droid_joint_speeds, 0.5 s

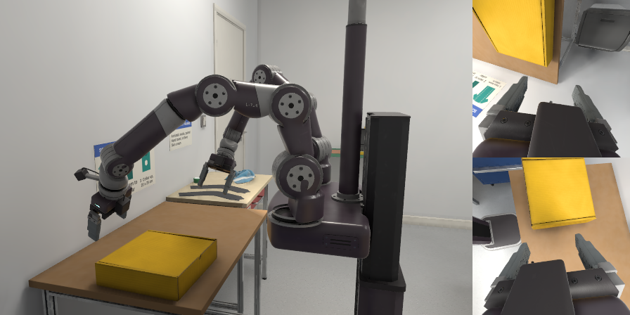R joints 25 19 24 106 -131 -45 24, 428 -226 245, 20 50 -84, 98 -3 21, 93. L joints 18 8 62 59 -136 -40 -56, 550 239 249, 42 -34 -84, 18 94 -29, 92. Torso joints 763. Base. Camera -45 1015 580, 29 -94 -16, -96 -29 0

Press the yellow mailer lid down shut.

done
